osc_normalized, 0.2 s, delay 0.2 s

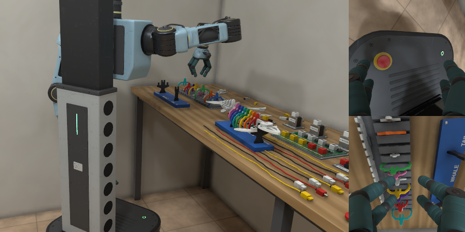R 520 -179 908, 9 11 -99, -77 64 0, 34, tips 18 -25 131, 19 25 131, -19 25 131, -19 -25 131. L 126 107 345, 19 -49 -85, -5 -87 49, 112, tips 19 66 131, 19 -66 131, -19 -66 131, -19 66 131. Base. Camera -1080 -903 1173, 85 45 -27, 48 -87 5

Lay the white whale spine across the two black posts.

[0.001, 0.011, 0.001, 0.000, 0.000, 0.000, 0.39, 0.000, 0.000, 0.000, 0.000, 0.000, 0.000, 0.000, 0.000, 0.000, 0.000, 0.000, 0.000, 0.001, 0.003, 0.000, 0.000, 0.000, 0.000, -1.00, 0.000, 0.000, 0.000, 0.000, 0.000, 0.000, 0.000, 0.000, 0.000, 0.000, 0.000, 0.000, 0.001, -0.008, 0.002]
